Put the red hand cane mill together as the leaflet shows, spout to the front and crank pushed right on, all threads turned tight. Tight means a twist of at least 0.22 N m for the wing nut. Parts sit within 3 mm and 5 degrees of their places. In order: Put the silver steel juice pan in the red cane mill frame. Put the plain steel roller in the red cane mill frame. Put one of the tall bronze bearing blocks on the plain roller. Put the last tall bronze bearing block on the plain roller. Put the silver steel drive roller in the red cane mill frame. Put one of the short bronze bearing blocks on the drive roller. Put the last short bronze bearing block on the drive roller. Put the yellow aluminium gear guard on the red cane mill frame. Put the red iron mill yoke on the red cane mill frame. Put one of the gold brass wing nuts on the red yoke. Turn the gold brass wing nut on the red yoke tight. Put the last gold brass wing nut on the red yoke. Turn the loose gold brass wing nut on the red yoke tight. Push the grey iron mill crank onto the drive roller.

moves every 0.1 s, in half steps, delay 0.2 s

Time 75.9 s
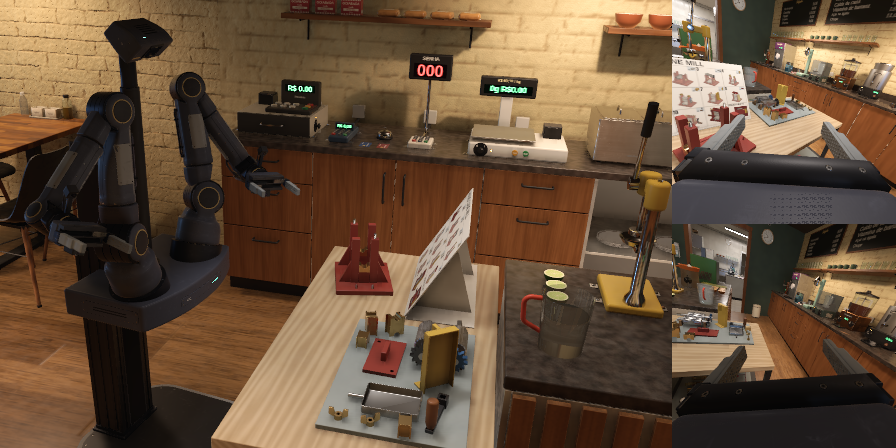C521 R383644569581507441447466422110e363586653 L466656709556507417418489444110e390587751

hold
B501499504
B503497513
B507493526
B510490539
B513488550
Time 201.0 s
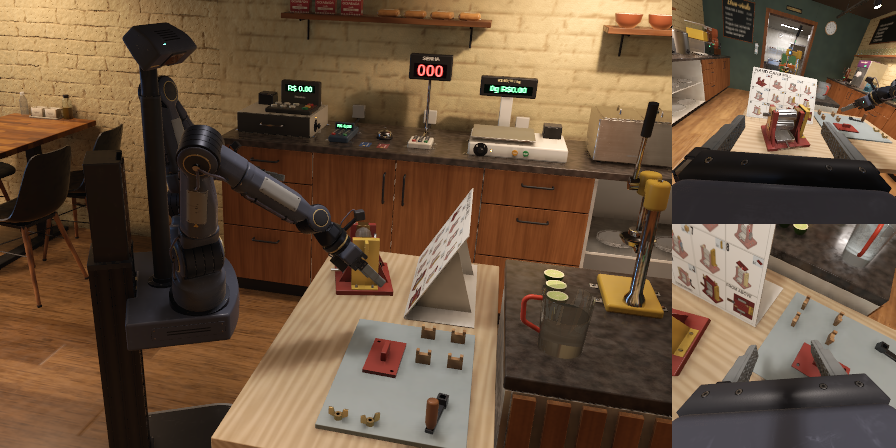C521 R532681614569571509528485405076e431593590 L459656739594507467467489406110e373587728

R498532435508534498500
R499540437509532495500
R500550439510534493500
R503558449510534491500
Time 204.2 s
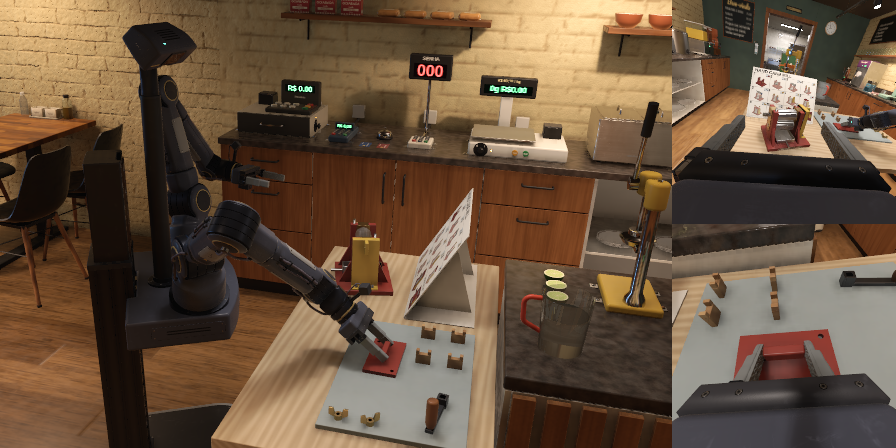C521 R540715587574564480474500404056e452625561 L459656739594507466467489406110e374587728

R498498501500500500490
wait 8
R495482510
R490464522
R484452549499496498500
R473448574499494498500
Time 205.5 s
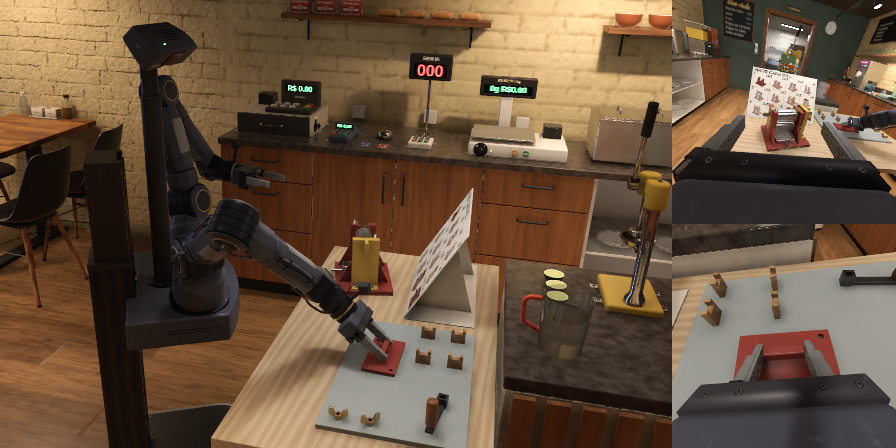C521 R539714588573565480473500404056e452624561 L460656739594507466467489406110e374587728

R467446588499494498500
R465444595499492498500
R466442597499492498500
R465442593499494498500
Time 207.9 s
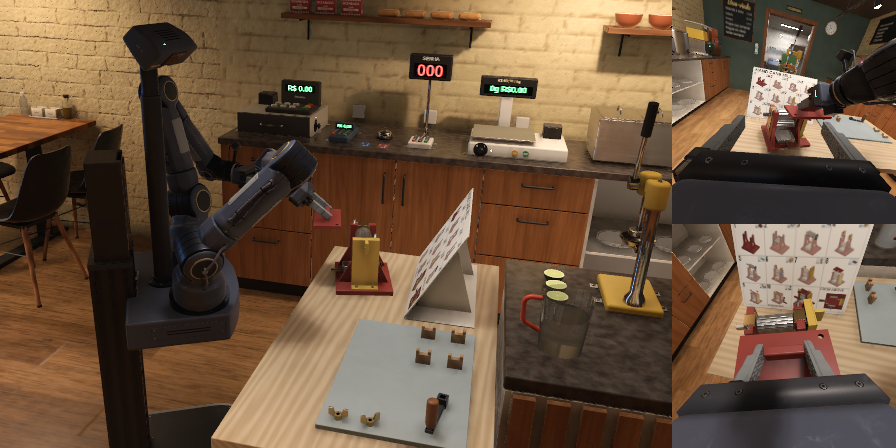C521 R502669702577564500501499400056e479610628 L459656739594507467467489406110e373587727

R495500510
hold
R497494499499500498500
R497494497
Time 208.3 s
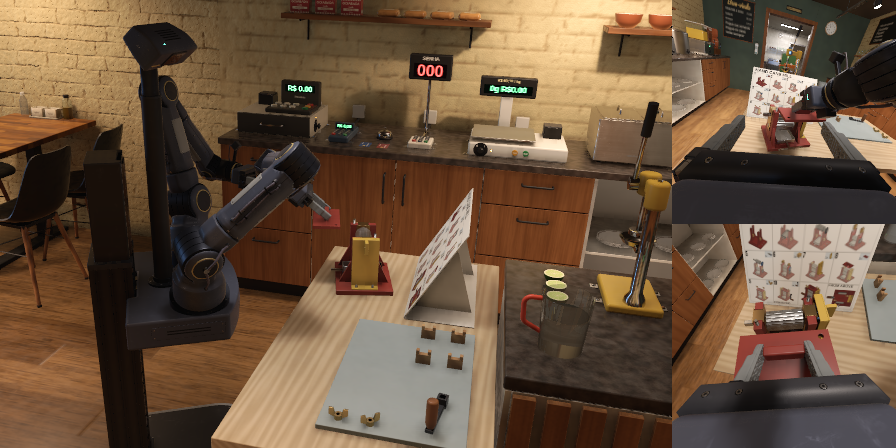C521 R502671706576565502502500400056e481612633 L459656739594507466467489406110e373587728

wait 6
R499494496
hold
hold
hold
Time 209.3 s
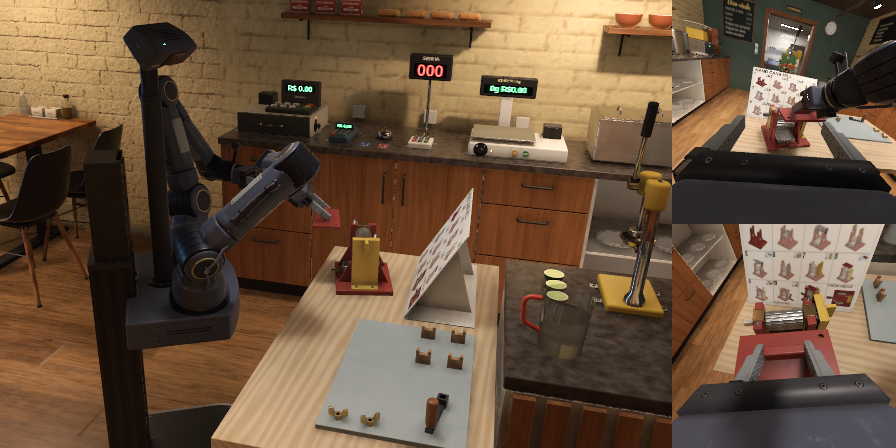C521 R502671706576564501502500400056e481612633 L459656739594507466467489406110e373587728

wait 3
R523494499
R552494498
R568496497
R573496498
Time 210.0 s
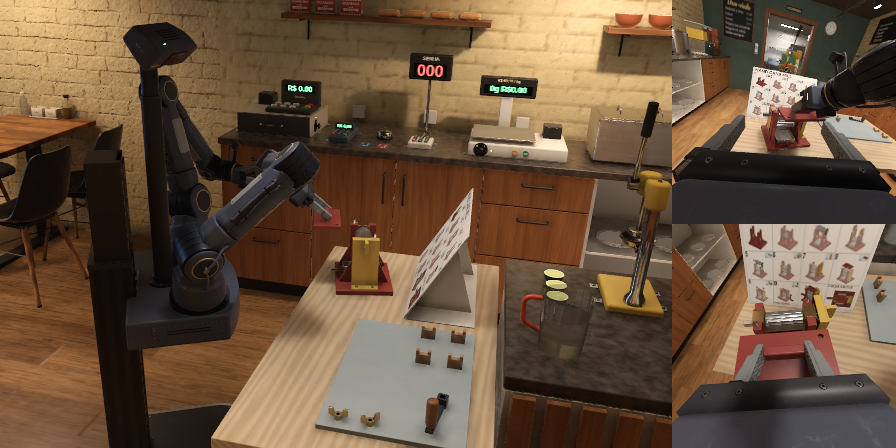C521 R504671706577564501502500400056e481612633 L459656739594507466467489406110e373587728

R571494498
R566494498499498498500e517520486
R556498499e516520491
R544502499
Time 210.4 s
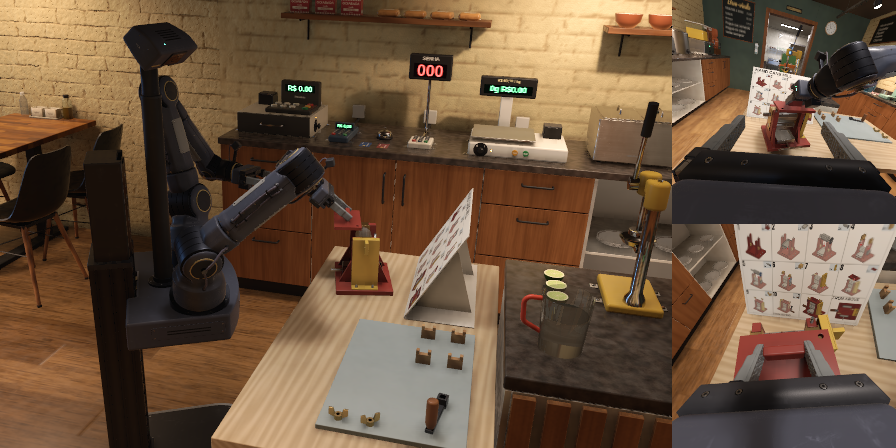C521 R519671706576565501502500400056e484615629 L459656739594507466467489406110e373587728

R529506499501500497500
R515508500
hold
R499496498
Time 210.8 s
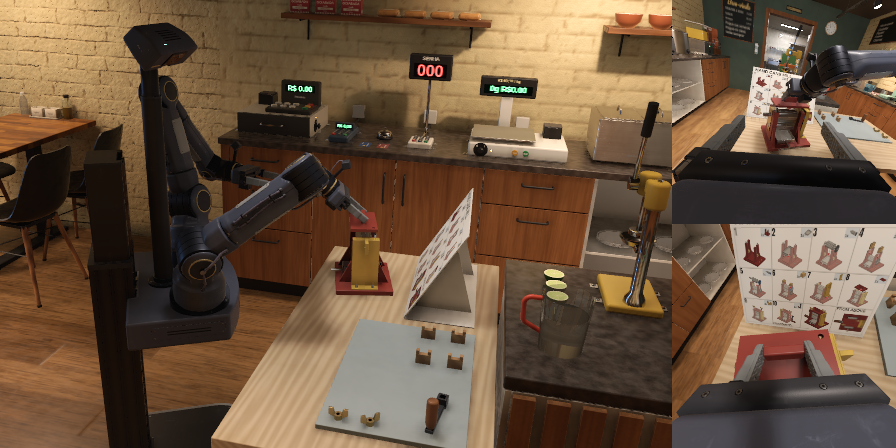C521 R530673705577564502502500400056e487618628 L459656739594507466467489406110e373587727

hold
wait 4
R496500499
R496504499
R496506499
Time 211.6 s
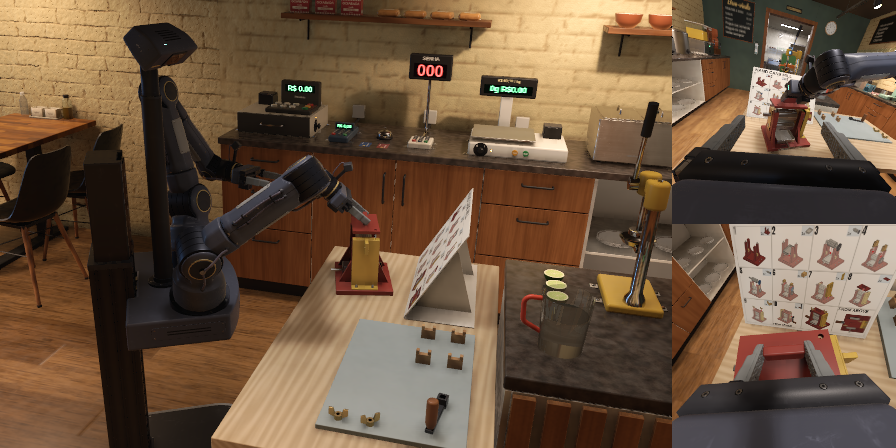C521 R531674706577564502503500400056e487619628 L459656739594507466467489406110e373587727

R497504499
R497500499
hold
hold
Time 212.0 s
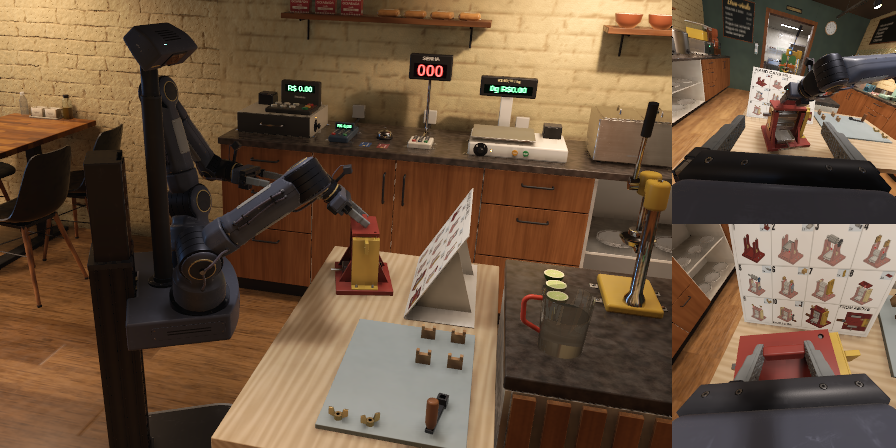C521 R531676706577564502503500400056e488620629 L459656739594507466467489406110e373587727

R496500499
R497504499
R497506499
R497506499
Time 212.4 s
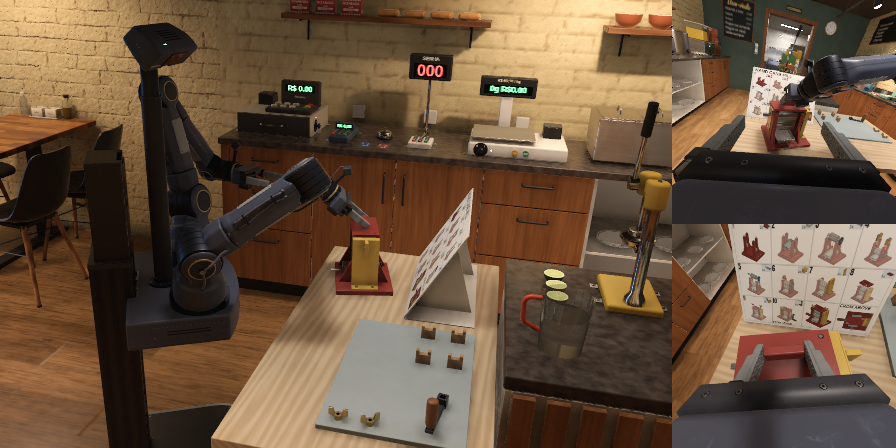C521 R531677706577564502503500400056e488620629 L459656739594507466467489406110e373587727

hold
hold
R497500499500500500516
R497498499
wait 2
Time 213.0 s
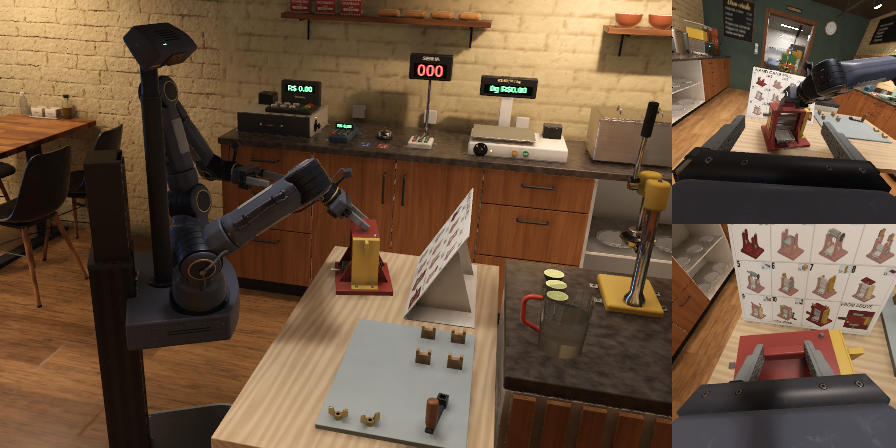C521 R531678706577564502503500400056e488621629 L459656739594507466467489406110e373587727

hold
hold
hold
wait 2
R480482498
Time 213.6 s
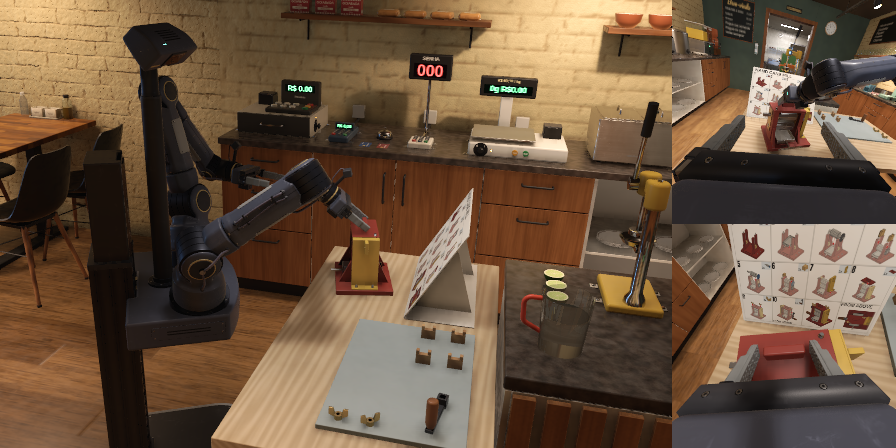C521 R531678706577564502503500400072e488621629 L459656739594507466467489406110e373587727

R462466493
R464462478501500502500
R478468457500502506500
R493480427499502511500
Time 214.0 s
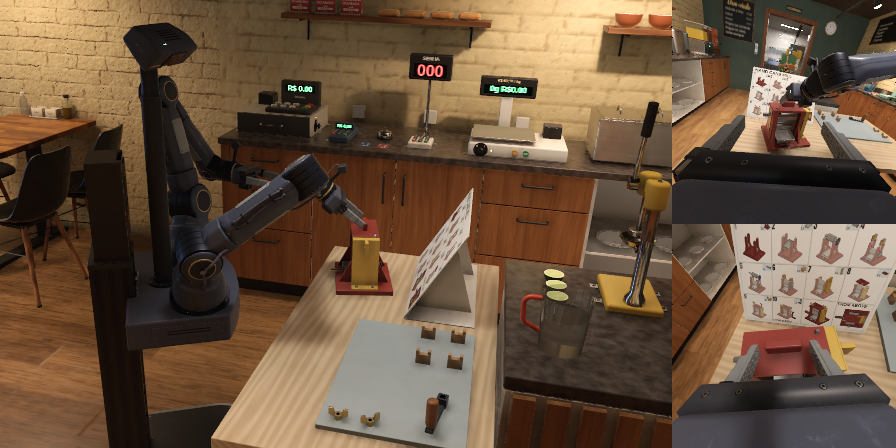C521 R526674705577564502503500400072e486618629 L459656739594507466467489406110e373587727

R498490402500502513500e474480405
R501498391500502515500
R502504388499502517500
R500506389499502515500
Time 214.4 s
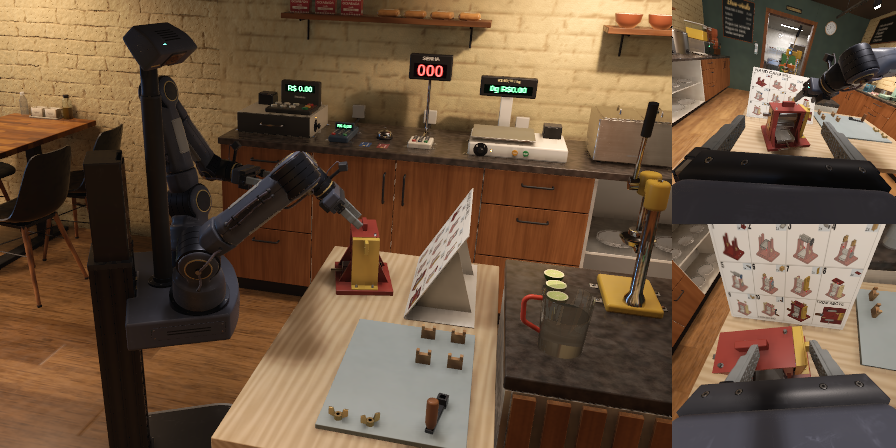C521 R524671688572570501502500400072e481613614 L459656739594507466467489406110e373587728

R500508387500502515464e434482410
R499510391500502515500e430486419
R500512389499502515500e426486431
R500512389499502515500e420486441
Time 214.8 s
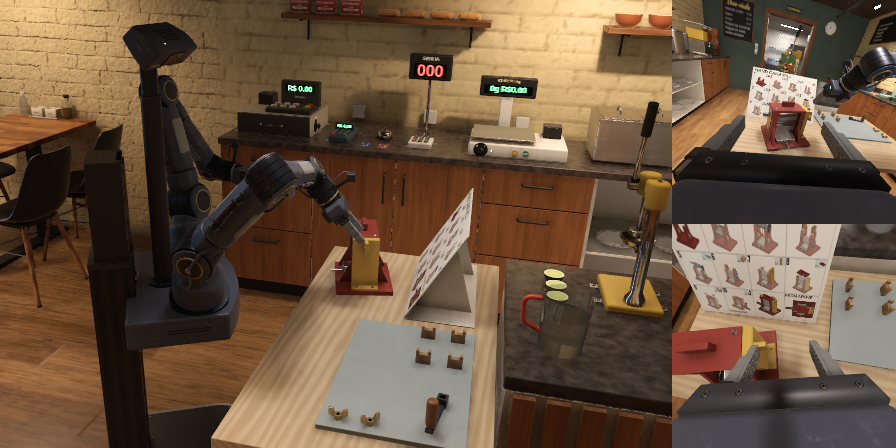C521 R525672665563577501500500400072e469609593 L459656739594507466467489406110e374587728

R500512389500504515500e423488449
R500514387500504515500e427494456
R500516389499502515500
R502518386499502517500
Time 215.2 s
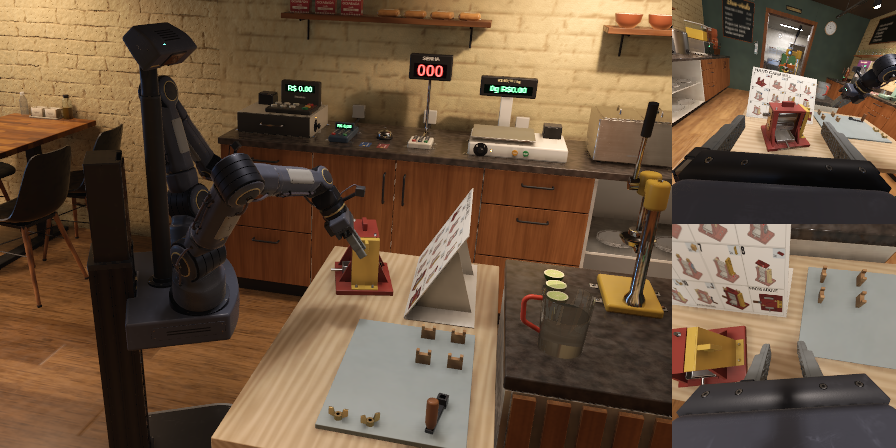C521 R525675641554584500499500400036e452606580 L459656739594507466467489406110e373587728

R500516389500502515500e459520456
R500518389500504515500
R499518391500504515500
R499518391499502515500
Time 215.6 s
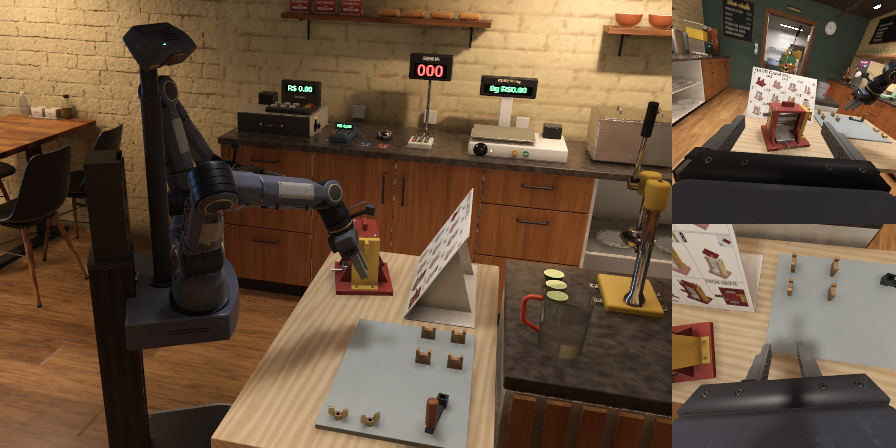C521 R525679617545589499498500400036e441608571 L459656739594507466467489406110e373587728

R499518391499502515500
R501520391500502515500
R500522389500502515500
R499524391499502515500e500540468
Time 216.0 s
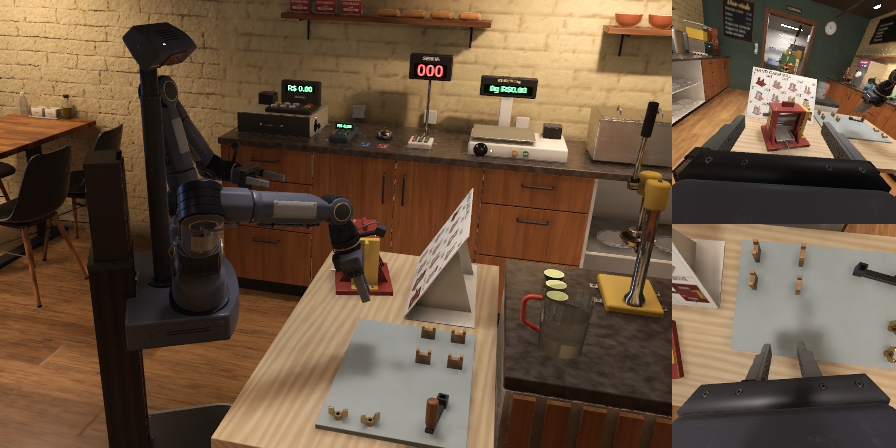C521 R526683594534594499496500400036e436614563 L459656739594507466467489406110e373587728

R499524391499502515500
R500524393500502515500
R500524393500504515500
R501526397500504515500
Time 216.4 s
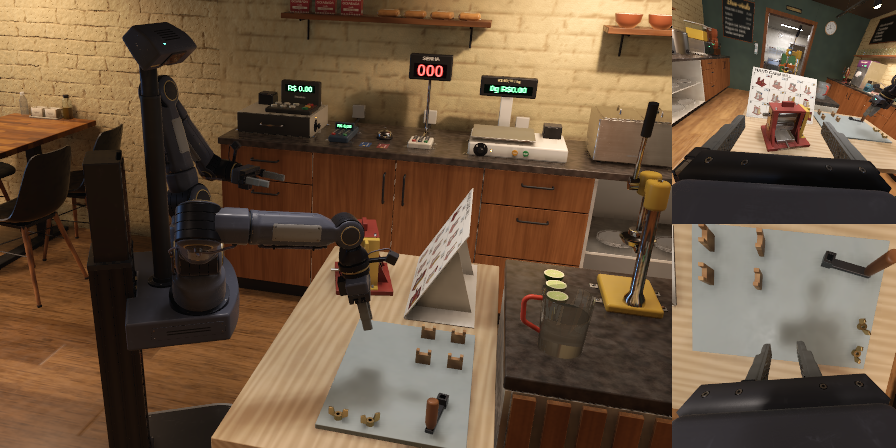C521 R526688570523597499495500400036e435623556 L459656739594507466467489406110e374587728

R500530393499502515500
R498532396499502515500
R499536398500502515500
R500540408500502513500
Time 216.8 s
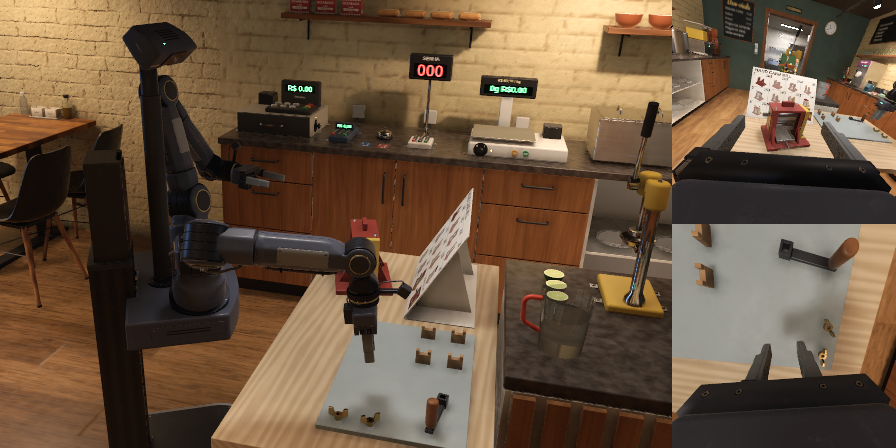C521 R526695547512599500493500400036e440631552 L459656739594507466467489406110e374587728

R500544420499502511500
R501542443499502509500
R500534466498500507500
R500518485
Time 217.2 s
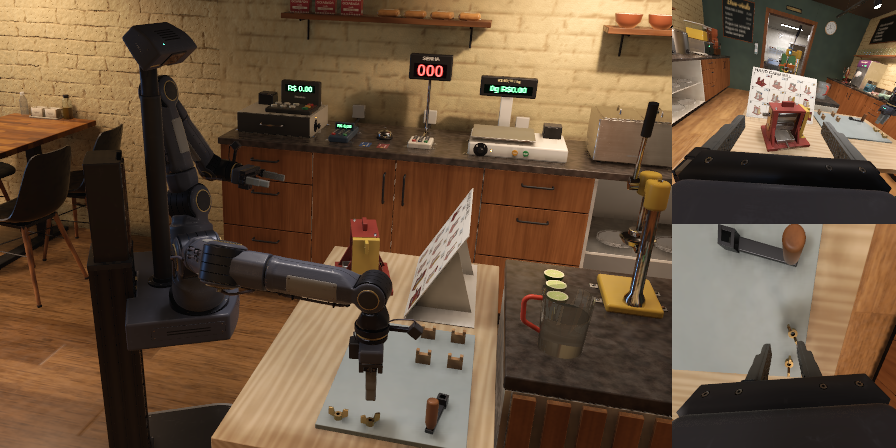C521 R526704528503600501492501400036e448642550 L459656739594507466467489406110e374587728

hold
hold
hold
R499498503
hold
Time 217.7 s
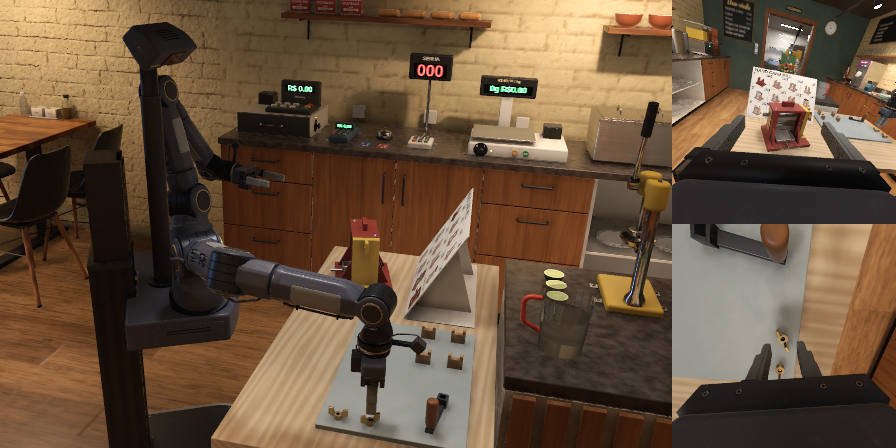C521 R526708525500600500492500400036e452646550 L459656739594507466467489406110e374587728

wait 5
R499496504
hold
hold
hold
hold
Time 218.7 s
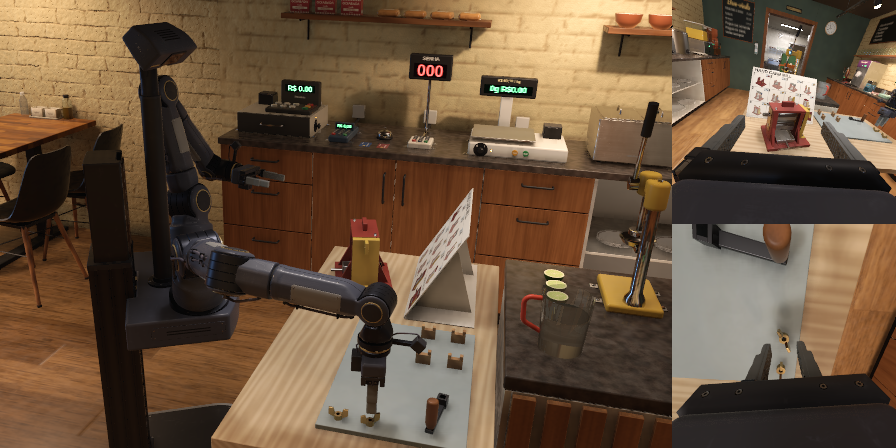C521 R526708525500600500492500400036e452645550 L459656739594507466467489406110e374587728

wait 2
R499516503
R499534503
R498538501
R498530501e500522494
R498526501500502500500
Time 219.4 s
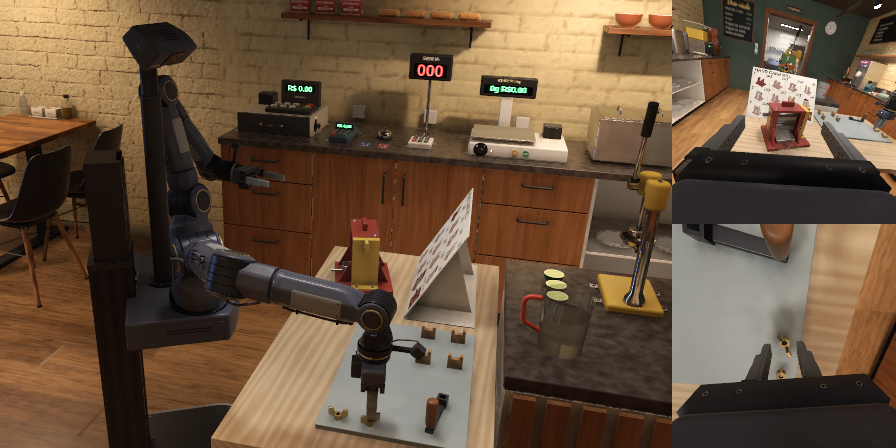C521 R526713525500600500492500400036e452647550 L459656739594507466467489406110e374587728

R499524503
R499514503500500500500
hold
hold
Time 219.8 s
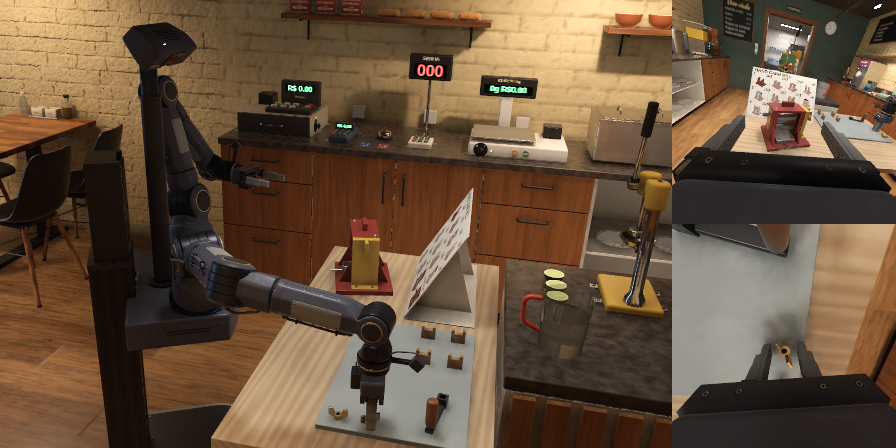C521 R526719525500600500491500400036e452651549 L459656739594507466467489406110e373587728

R498496501500500500464
hold
hold
R499498503
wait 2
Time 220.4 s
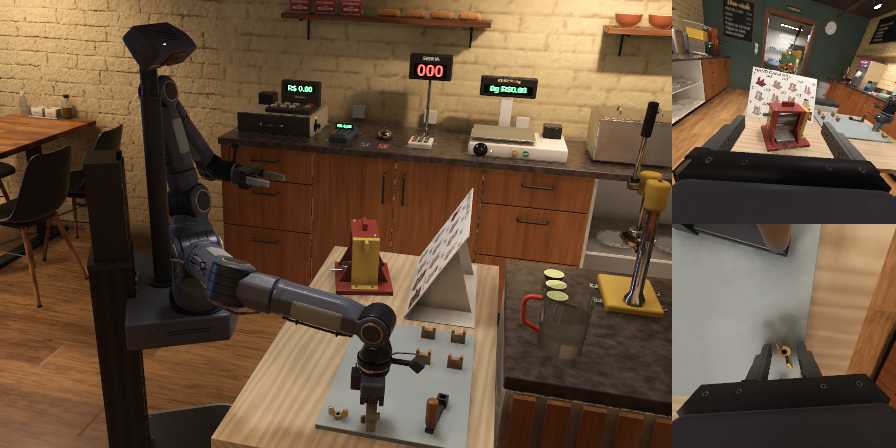C521 R526719525500600500491500400032e452652549 L459656739594507466467489406110e373587728

hold
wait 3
R497482511500498500500
R498466528
R501462554500494500500
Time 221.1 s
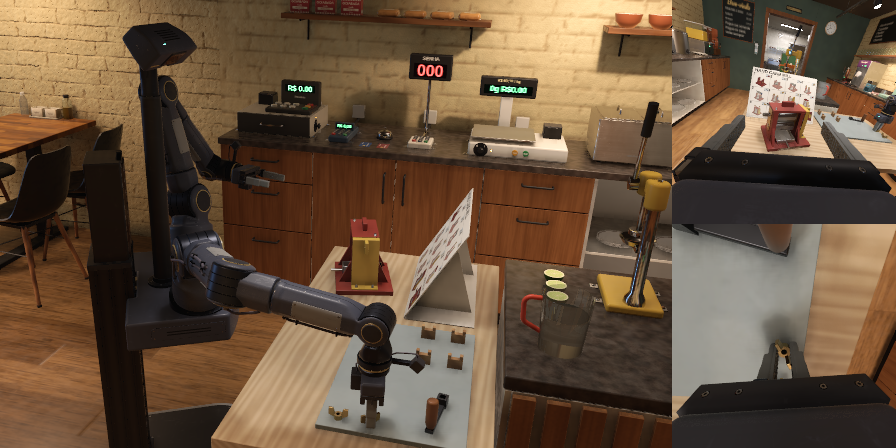C521 R526719525500600500491500400016e452651549 L459656739594507466467489406110e373587728

R503468581500490500500
R502468598500488500500
R502466604500490500500
R502466606500490500500
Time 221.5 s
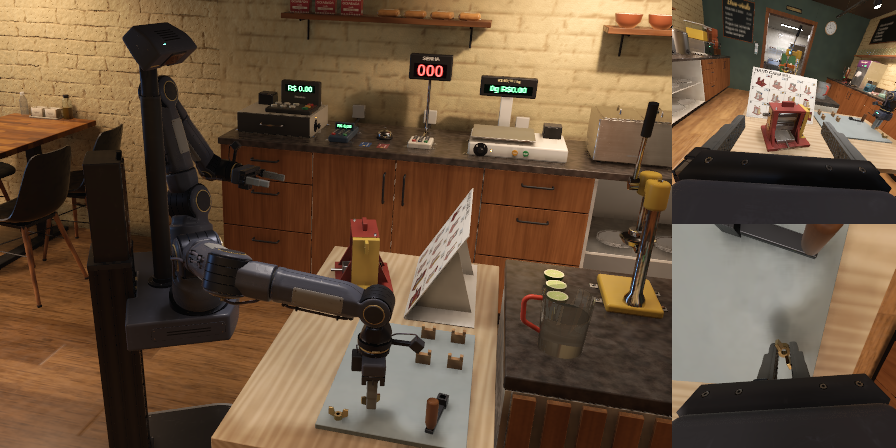C521 R527712536500600500496500400016e450645550 L459656739594507466467489406110e373587728

R503466608502488499500e506474513
R502466604502488499500e511480513
R502466606500488500500
R501464609500488500500
